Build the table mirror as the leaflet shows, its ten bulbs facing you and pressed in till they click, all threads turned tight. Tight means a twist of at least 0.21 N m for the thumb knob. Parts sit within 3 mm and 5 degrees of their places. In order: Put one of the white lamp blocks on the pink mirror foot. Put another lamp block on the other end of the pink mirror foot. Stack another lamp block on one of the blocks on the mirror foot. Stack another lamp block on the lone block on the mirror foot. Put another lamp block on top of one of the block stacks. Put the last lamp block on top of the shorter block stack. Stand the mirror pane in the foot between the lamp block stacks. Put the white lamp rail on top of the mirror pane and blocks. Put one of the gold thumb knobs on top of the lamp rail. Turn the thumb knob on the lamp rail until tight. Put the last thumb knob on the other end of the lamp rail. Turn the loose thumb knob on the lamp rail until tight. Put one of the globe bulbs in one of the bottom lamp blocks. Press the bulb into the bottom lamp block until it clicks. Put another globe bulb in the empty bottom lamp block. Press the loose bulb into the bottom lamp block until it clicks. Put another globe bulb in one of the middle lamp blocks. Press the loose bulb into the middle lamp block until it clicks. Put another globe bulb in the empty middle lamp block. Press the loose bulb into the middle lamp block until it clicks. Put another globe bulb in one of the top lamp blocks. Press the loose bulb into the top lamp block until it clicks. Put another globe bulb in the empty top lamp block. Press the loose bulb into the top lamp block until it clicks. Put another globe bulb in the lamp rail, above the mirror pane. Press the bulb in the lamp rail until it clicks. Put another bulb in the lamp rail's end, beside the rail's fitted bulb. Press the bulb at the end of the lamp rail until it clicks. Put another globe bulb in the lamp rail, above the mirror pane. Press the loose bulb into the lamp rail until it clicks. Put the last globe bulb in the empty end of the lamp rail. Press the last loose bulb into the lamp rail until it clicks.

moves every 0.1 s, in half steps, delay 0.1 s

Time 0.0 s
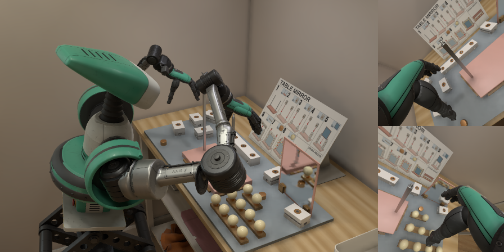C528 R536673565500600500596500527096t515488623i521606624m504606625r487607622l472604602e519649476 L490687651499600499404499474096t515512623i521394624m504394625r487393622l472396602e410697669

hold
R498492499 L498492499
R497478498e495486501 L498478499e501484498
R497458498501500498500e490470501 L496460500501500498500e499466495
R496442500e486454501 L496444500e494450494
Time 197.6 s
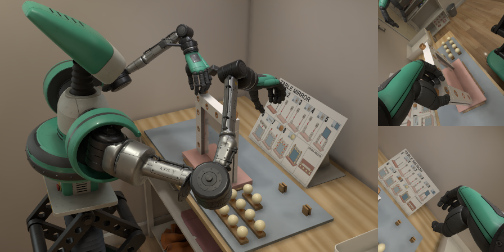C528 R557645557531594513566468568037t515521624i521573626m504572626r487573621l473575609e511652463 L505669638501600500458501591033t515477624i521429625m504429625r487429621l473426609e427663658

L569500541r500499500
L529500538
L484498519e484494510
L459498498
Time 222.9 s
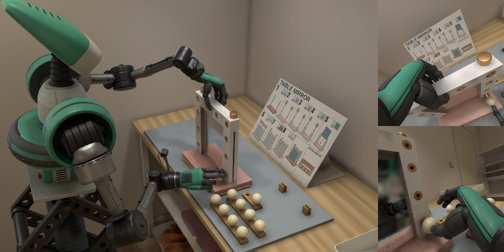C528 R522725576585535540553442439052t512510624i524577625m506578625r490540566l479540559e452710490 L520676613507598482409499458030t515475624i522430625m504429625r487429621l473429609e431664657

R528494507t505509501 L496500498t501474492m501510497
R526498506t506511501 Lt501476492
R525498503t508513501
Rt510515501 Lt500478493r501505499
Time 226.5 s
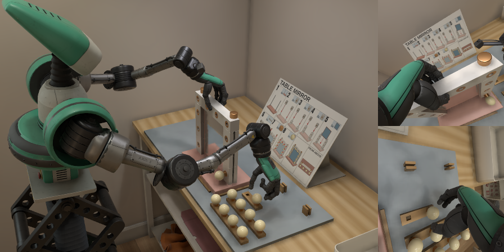C528 R556728557459591495584536460045t515517625i524577625m506578625r490540566l479539560e489679515 L521676613507598482409499458030t515476624i521431625m504430625r487430621l473430609e431664657

R497514501t500503500i500499500m500499500
R495528502503500499500t500507500i500495500m500495500
R495534502503498499500
R496526500t500506500i500495500m500495500
R497514501t499505500i500495500m500495500
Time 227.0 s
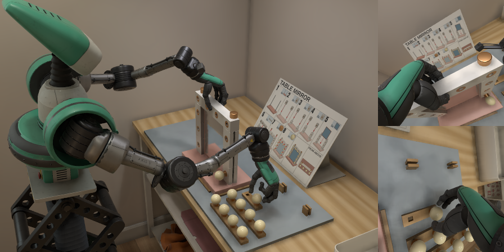C528 R556732557459591496585536461036t516522625i524573625m506574625r490540566l479539560e488681515 L521676613507598482409499458030t515476624i521431625m505430625r487430621l473430609e431664656

Rt499505500i500495500m500495500
Rt500500499i500495500m500495500
R500500500t501506498i499498499m500498499
Rt502516496i499495499m500495498r500500497l500501498
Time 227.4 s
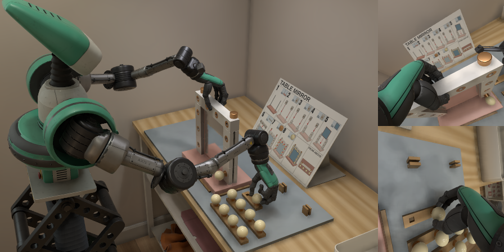C528 R556734557459591495585536461029t515524625i524568626m506569626r490540566l479539560e487682515 L521676613507598482409499458030t515476624i521431625m505430625r487430621l473430609e431664656

Rt502524493i498492498m500492497l501500497
Rt502524493i499489497m500490496r500500497l501501497
R500496500i499488497m500489496r500500497l501501497
R500484500r500500497
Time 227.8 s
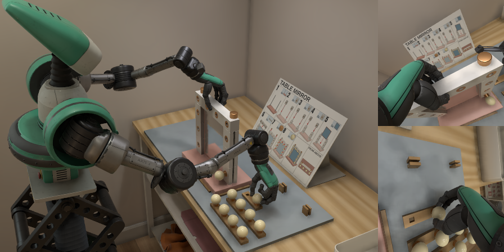C528 R555734557459591496585536461026t515528624i524569625m506569625r490540563l479540556e487682515 L521676613507598482409499458030t515476624i521431625m505430625r487430621l473430609e431664656

R496468498501500498500r500500497l500500498
R482446482504500491500r500500497l500500498
R463434462510502485500e484522408
R443438442513502477500r500501497l500501498
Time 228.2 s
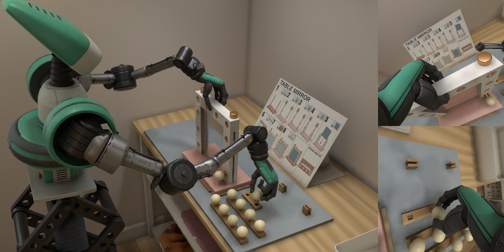C528 R554727555463593497586533462026t515528624i525569625m506569625r491540559l479540554e486684505 L521676613507598482409499458030t515476624i521431625m505430625r487430621l473430609e431664656

R429448431516502470500
R408460446520502463500
R390468479523502456500r499501499l500501499
R384482529524500454500
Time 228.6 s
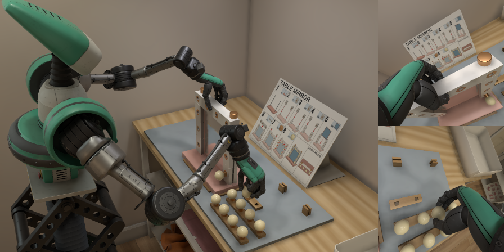C528 R542718545482598508591520463026t515528624i525569625m506569625r491541557l479541552e478689485 L521676613507598482409499458030t515476624i521431625m505430625r487430621l473430609e431664656

R393498571521500459500
R409512599521500466500r500502499e469540519
R419520610519502469500e479544545
R425522613516502470500e480546561
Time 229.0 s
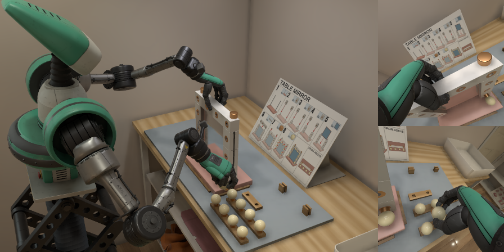C528 R520717559513596524593496464026t515528624i525569625m506569625r490543556l478542551e465698479 L521676613507598482409499458030t515476624i521431625m505430625r487430621l473430609e431664656

R425520611516502470500e477548571
R427522612516500470500e474544574
R428522610516500470500e471540579
R427520612516500470500e470534583
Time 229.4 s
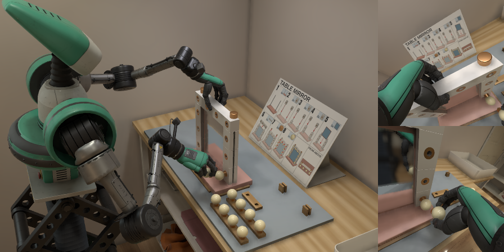C528 R508721579530589533591483462026t515528624i525569625m506569625r490543556l478542551e462705490 L521676613507598482409499458030t515476624i521431625m505430625r487430621l473430609e431664656

R426522609516500470500e468530587
R428522610516500470500e465522592
R430522611516502470500e464516596
R435522613517502468500e463508602
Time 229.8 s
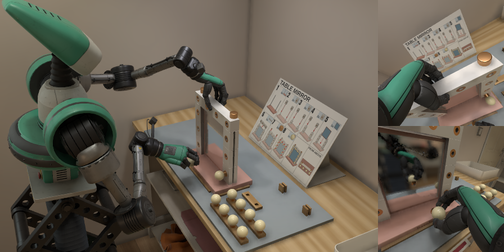C528 R493725604550575543585468458026t515528624i525569625m506569625r490543556l478542551e453711513 L521676613507598482409499458030t515476624i521431625m505430625r487430621l473430609e431664656

R443524617519500465500e460498607
R476520606521500461500e485482601
R524516589521500461500e520462594
R556510560516500470500e535460570
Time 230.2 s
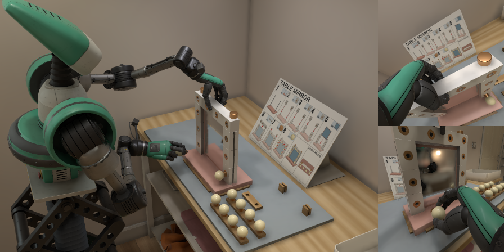C528 R485729626567554550574453451026t515528624i525569625m506569625r490543556l478542551e450708534 L521676613507598482409499458030t515476624i521431625m505430625r487430621l473430609e431664656

R557504534510500483500e527470541
R536502513
R516500503500500500500
R504500500
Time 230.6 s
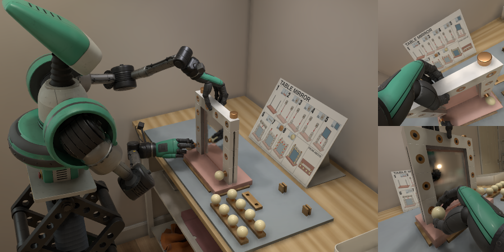C528 R494729633573543554568449448026t515528624i525569625m506569625r490543556l478542551e454704539 L521676613507598482409499458030t515476624i521431625m505430625r487430621l473430609e431664656

hold
hold
R501500498
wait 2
R500502500
hold
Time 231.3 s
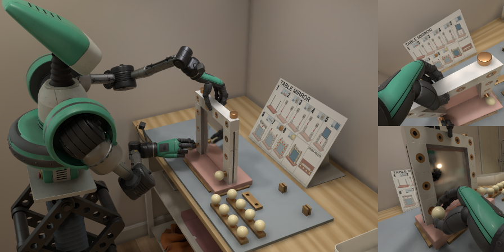C528 R495729633573543553569449448026t515528624i525569625m506569625r490543556l478542551e454704539 L521676613507598482409499458030t515476624i521431625m505430625r487430621l473430609e431664656

R500500500
hold
hold
R499502502503504495500
R498504504505508489500
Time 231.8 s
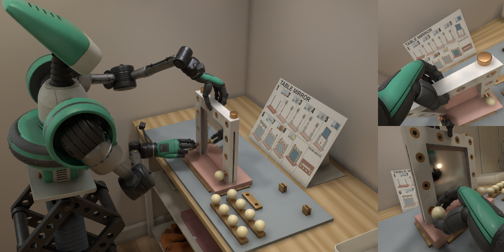C528 R495730633574542553568448448026t515528624i525569625m506569625r490543556l478542551e453704540 L521676613507598482409499458030t515476624i521431625m505430625r487430621l473430609e431664656

R496502505504508491500
R496500503
R502500501
R506500501
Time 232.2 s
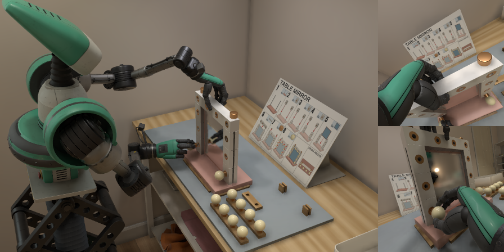C528 R495730634577538551564446444026t515528624i525569625m506569625r490543556l478542551e451704543 L521676613507598482409499458030t515476624i521431625m505430625r487430621l473430609e431664656

R509500504
R508500506
R511500505
R511498505
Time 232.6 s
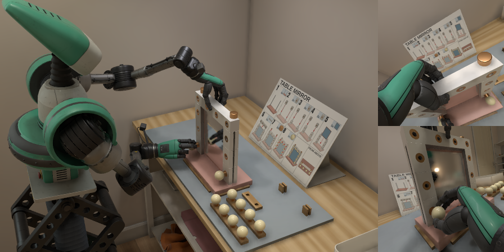C528 R497730634577538551564446444026t515528624i525569625m506569625r490543556l478542551e451703544 L521676613507598482409499458030t515476624i521431625m505430625r487430621l473430609e431664656

R509498504
hold
hold
R505500503t502517495i498491497m500492497 Lt502471490i500516495m500509497r499503500
R504500502t501506499i499497499m500497499 L502500501
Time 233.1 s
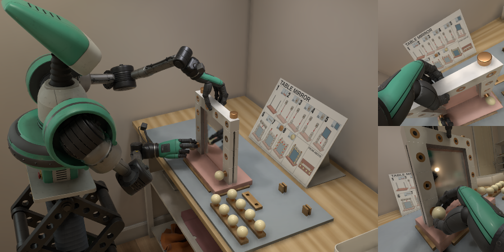C528 R497730635577539551564447444026t515527624i524568625m506569625r490543556l478542551e451703544 L521676613507598482409499458030t515476624i521431625m505430625r487430622l473430609e431664656

Rt500499500i500501500m500501500
Ri500502500m500502500
Rt500499500i500502500m500502500 Lt502469489m500509497r501504499
Rt500499500i500502500m500502500
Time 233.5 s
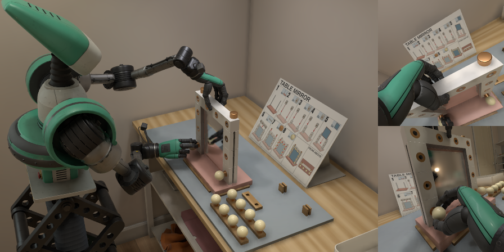C528 R497730635577538551564447444031t514525624i524570625m506571625r490543556l478542551e451703544 L521676613507598482409499458030t515476624i521431625m504430625r486430622l473430609e431664656

Rt501494500i500505500m500506500r500499501l500499501
R499498497t501490499i500507500m500508500r500499502l500500503
R491498491t501492500m500505500r500498506l500498505
R481496484t500497500m500501500r500499504l500499503
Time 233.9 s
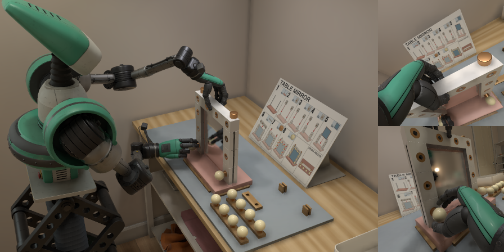C528 R497730634577538551564447444046t515516624i524577625m506579625r490542559l478541554e451703543 L521676613507598482409499458030t515476624i521431625m504430625r487430622l473430609e431664656

R478490472r500497504l501498504
R483484465i499500500r500498503
R501484470r500499503l501499503 Lt502470490
R517488482
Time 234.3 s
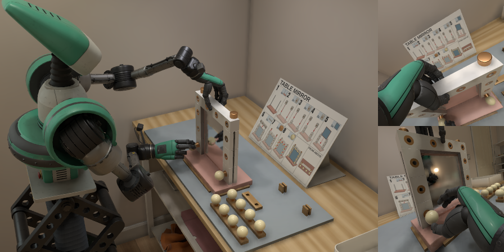C528 R494727628577539551564447445046t515516624i524577625m506578625r490539564l479539558e453706537 L521676613507598482409499458030t515476624i521431625m504430625r487430622l473430609e431664656

R529488494r500500502
R530488503r500500502l500500501 L500500500
R525488508r500501501 L498500499
R525492508r500501501
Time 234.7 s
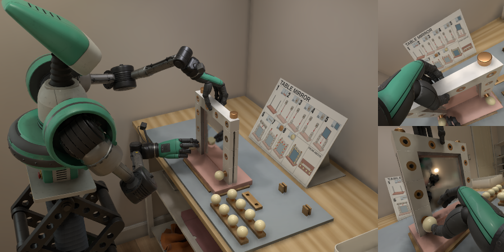C528 R498725628576539552564447445050t512512624i523577625m506578625r490540566l479539560e456705535 L521676613507598482409499458030t515476624i521431625m504430625r487430622l473430609e431664656

R528494507t504505500 L496500498t502472491i500516496
R528496507t506508500
R526498506t508511501
R522498504t510515501 L498500499t501474492
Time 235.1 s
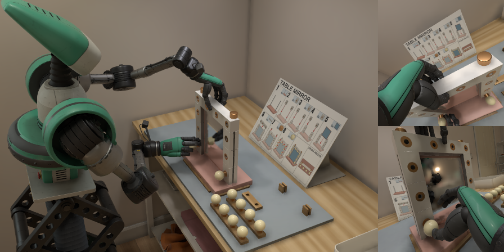C528 R499724628575540552566447446056t508506623i523577625m506578625r490540566l479539560e457705535 L520676613508598482409499458030t515474624i522429626m504429625r487429622l473429609e431664657

Rt511517501 Lt501476492i499516495
Rt512520500 Lt501477493i499516496m500510497r500505499
Rt513522500 Lt501478493i499515496
Rt514524500 Lt501475492i499516496
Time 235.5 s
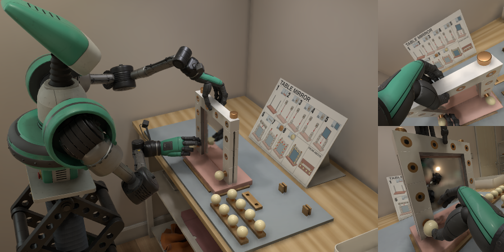C528 R499724628575540553566447447055t509507624i523577625m506578625r490540566l479539560e457705534 L520676613508598482409499458030t515474624i522429626m504429625r487429622l473429609e431664657

Rt515525499
Rt516525499 Lt501474491i499517495
Rt516526498 Lm500511496
Rt517527497
Rt517528497
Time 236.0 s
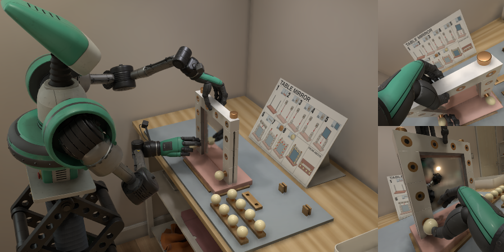C528 R499724628574541553567447447053t511510624i523577625m506578625r490540566l479539560e457705534 L520676613508598482409499458030t515474624i522429625m504429625r487429622l473429609e431664657

R508504502t518529496e499494517 L502500501
R486510496t518530496 L504500502
R477504483499504497500t516529495 L504500502t501472491i499518495
R481488465492500503500 Lt502469489i498518495r500505499
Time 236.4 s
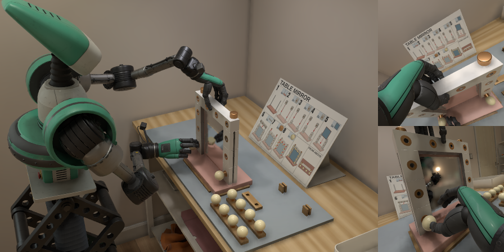C528 R496725627575540552565447446030t526532623i523577625m506578625r490540566l479539560e457705533 L521676613507598482409499458030t515476624i522431625m504430625r487430622l473429609e431664656

R499476436475492515500t496497500 Lt502467488
R522462411461484526500t489481503e562490388 Lt502468489m500509497l500502500
R539450394451478534500t488479503e574472371 Lt502469489i500516495
R543444390447476537500t492486502e571456374 Lt502470490
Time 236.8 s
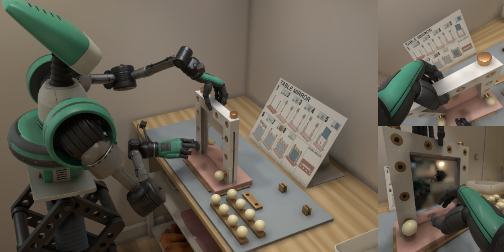C528 R498720611562563546578447466040t519523624i523577625m506578625r490540566l479539560e467704514 L521676613507598482409499458030t515476624i521431625m504431625r486430622l472430609e431664656

R543444390446474539500e560446382 Lt502471491i500515496m501508498
R543444390444474538500e552436394 Lt502472491
R545446391444474538500e545428404 Lt502473491i499514496
R547450392444474538500e539422417 Lt501474492m500507498r501503499
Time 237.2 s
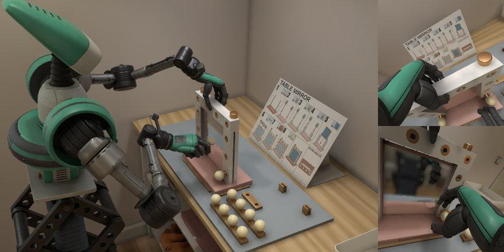C528 R506710588536590526593463499046t515517624i523577625m506578625r490540566l479539560e478692491 L521676613507598482409499458030t515476624i522431625m504430625r487430622l473430609e431664656

R553464397442474539500e533424431 Lt501475492i499513496
R560480407441472541500e527430453 Lt501476493
R574510429445474541500
R585546456450476536500 Lt501475493
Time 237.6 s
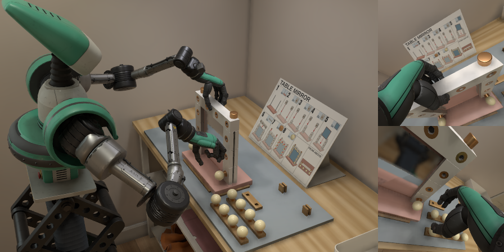C528 R517706568508599493596494525046t515517624i523577625m506578625r490540566l479539560e483678481 L521676613507598482409499458031t515476624i521431625m504430625r487430622l473430609e431664656

R586578481457480530500 Lt502474492
R580594498465484523500 Lt502473491i499514496
R559588506477488516500 Lt502472491m500508497
R531574504488494507500 Lt502470490i499515496
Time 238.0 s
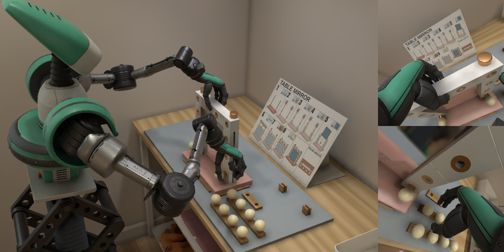C528 R532722565493595468592519535046t515517624i523577625m506578625r490540566l479539560e487679490 L521676613507598482409499458030t515476624i521431625m504431625r487430622l473430609e431664656

R510546502 Lt502469489i500516495
R500524500 Lt502468489m500509497
R499506502 Lt502469489
hold
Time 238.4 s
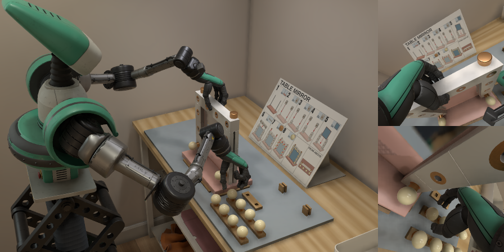C528 R534728565492594467591520535046t515517624i523577625m506578625r490540566l479539560e486680491 L521676613507598482409499458030t515476624i522431625m504431625r487430622l473430609e431664656

hold
Lt502471490i499515495m501508497
hold
R499498502
hold
Lt502469490i499516496
R499500502
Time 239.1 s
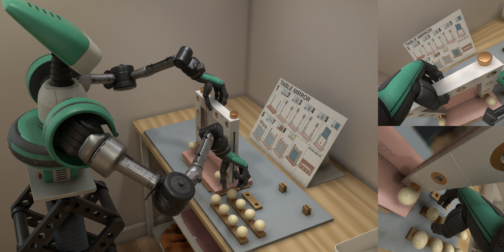C528 R534728565493594467591520535046t515517624i523577625m506578625r490540566l479539560e486680491 L521676613507598482409499458030t515476624i522431625m505431625r487430622l473430609e431664656

hold
hold
R499516497t500505500i500497500m500497500 Lt502472491i499514496m500507498
R498530495500498500500t500506500i500496500m500496500 Lt502474492
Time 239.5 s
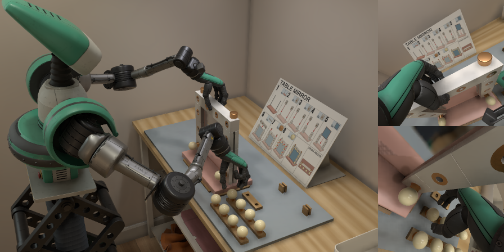C528 R533729565493594467592519535044t515518625i523577625m506577625r490540566l479539560e486681492 L521676613507598482409499458030t515476624i522431625m505431625r487430622l473430609e431664656

R499536493t500506500i500496500m500496500 Lt502475492i499513496
R501528494502498501500t500505500i500496500m500496500
R499518497t500504500i500496500m500496500 Lt502475493
Rt500504500i500496500m500496500 Lt502472491i499514496
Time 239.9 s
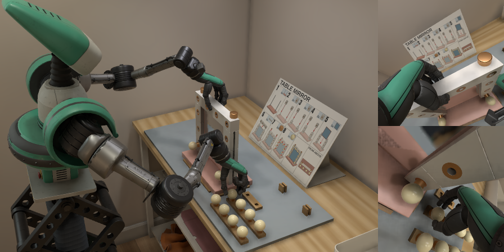C528 R533735564493594467591520537032t515524625i523571625m506572625r490540566l479539560e485682490 L521676613507598482409499458031t515476624i521431625m504431625r487430622l473430609e431664656

Rt500499500i500496500m500496500 Lt502470490i499515495m500508497
Rt500501500i500501500m501500500
Rt501510498i500498500m500497499r500500499l500500499
Rt502520495i499493498m500494498r500500497l501500497 Lt503468489i500516495
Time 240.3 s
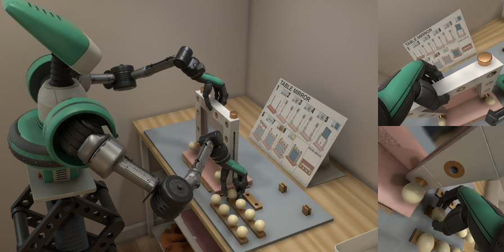C528 R533735564493594467591520537030t515525625i523570625m506570625r490540566l479539560e485682490 L521676613507598482409499458030t515476624i521431625m504431625r487430622l473430609e431664656

Rt502524492i499489497m499490496 Lt503467488i500517495m500509497
R500496500t502522493r500500497l501501497 Lr500504499
R500484500i499489497m500489496r500500497l501500497
R500468500502500496500r500500497l500500498e508486493
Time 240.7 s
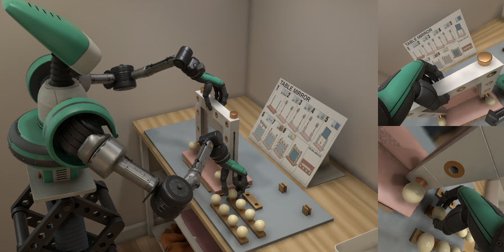C528 R533734564493594467591520537027t515527624i524569625m506570625r490540563l479539556e485682490 L521676613507598482409499458030t515476624i522431625m504431625r487430622l473430609e431664656

R494454504508500479500r500500497l500500498e502484477 Lt503468489i499516495
R484448506515502463500r500500497l500500498
R475458510523502447500 Lt502470490i499515496m500508498r500503499
R471474510527502438500r500501498l500501498 Lt502471491
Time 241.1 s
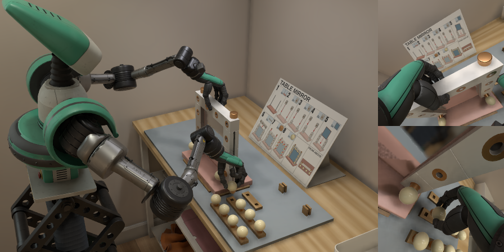C528 R532725566514596476593496536027t515527624i524569625m506570625r491540559l479539553e483680484 L521676613507598482409499458030t515476624i522431625m504431625r487430622l473430609e431664656

R468486511530500432500 Lt502472491i499514496m500507498
R469488514531500430500 Lt502473491l499501500
R468490516531500430500r499501499l500501499 Lt502474492i499513496r500502500
R467488518531500430500e472536502
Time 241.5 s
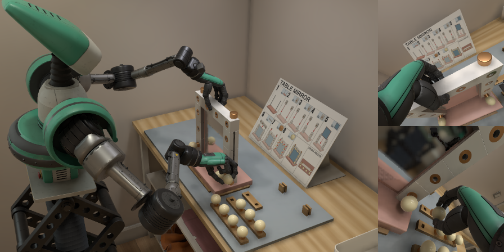C528 R527721569556583495580447530027t515527624i524569625m506570625r490541557l479540552e476686478 L521676613507598482409499458030t515476624i521431625m504430625r487430622l472430609e431664656

R464488520530502432500e476538518 Lt502473492i499514496l500502500
R461484526531502430500r500501499l500501500e479542534 Lr501503499
R451476539529500430500e480548552
R446468548527500433500e484548566
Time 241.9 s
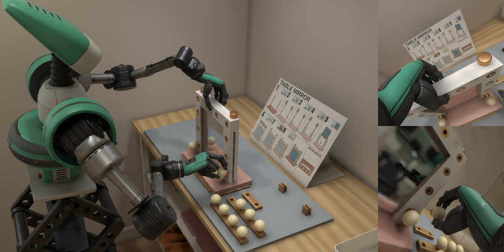C528 R522717573584553507552416516027t515527624i524569625m506570625r490542556l478542551e473692481 L521676613507598482409499458031t515476624i521431625m504431625r487430622l472431609e431664656

R469472547520500452500
R498482537512500475500 Lt502472491
R511492519504500491500
R506498507 Lt502471491i500515496
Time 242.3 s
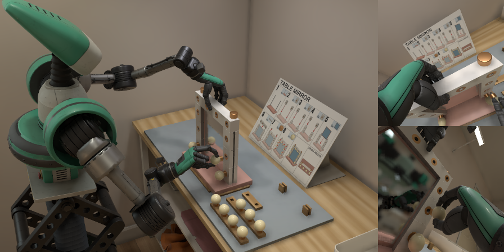C528 R518711581596526512526403505027t515527624i524569625m506570625r490542556l478542551e471699493 L521676613507598482409499458030t515476624i521431625m504431625r487430621l472431609e431664656

Lt502471490m501508497
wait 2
R504504502503496495500
R505508503505492489500
R505508503
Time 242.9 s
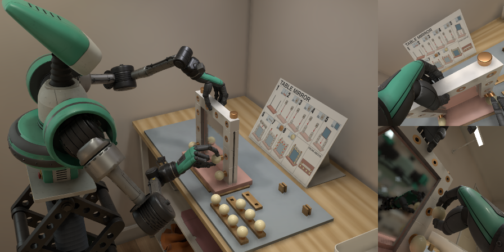C528 R518712582596524514523403504027t515527624i524569625m506570625r490542556l478542551e471699493 L521676613507598482409499458030t515476624i521431625m505431625r487430621l472431609e431664656

R504504502502498496500
R504500502 Lt502470490l501502500
R505498503
R507498503
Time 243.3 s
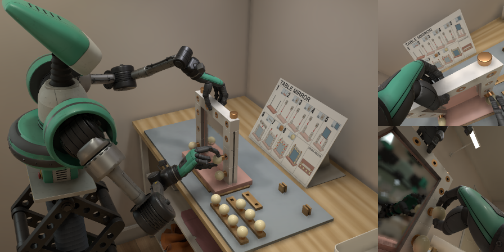C528 R519712582597521516520402503027t515527624i524569625m506570625r490542556l478542551e471699493 L521676613507598482409499458030t515476624i521431625m505431625r487430621l472431609e431664656

R511500505
R511500505
R511500505
R507500503 Lt502471491r500503500l500501500
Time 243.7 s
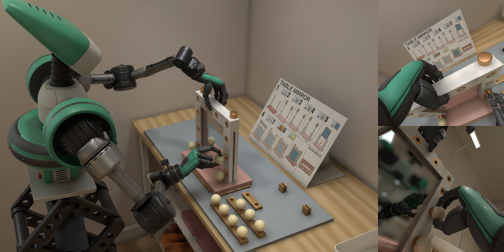C528 R521712583597521515520402503027t515527624i524569625m506570625r490542556l478542551e472699494 L521676613507598482409499458030t515476624i521431625m505431625r487430621l473431609e431664656

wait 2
Rt502511497i499495499m500494499
R504500502t501500500i500500501m500500501
Rt500499500i500501500m500501500 Lt502473491i499514496m500507498r500504499
Rt500499500i500502500m500502500
